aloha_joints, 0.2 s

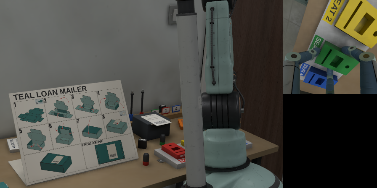R joints 60 15 142 27 20 -72, 123 -265 41, 0 0 -100, 97 -22 0, 58, tips 0 -34 146, 34 20 147, -33 19 147. Torso joints 205. Base. Camera -690 1094 702, 64 -71 -30, -73 -68 5
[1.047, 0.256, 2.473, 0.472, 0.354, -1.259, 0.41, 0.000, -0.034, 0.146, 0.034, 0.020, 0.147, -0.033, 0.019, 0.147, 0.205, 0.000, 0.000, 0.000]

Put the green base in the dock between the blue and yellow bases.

[1.049, 0.263, 2.479, 0.511, 0.338, -1.299, 0.31, 0.000, -0.026, 0.144, 0.017, 0.013, 0.142, -0.016, 0.012, 0.142, 0.205, 0.000, 0.000, 0.000]
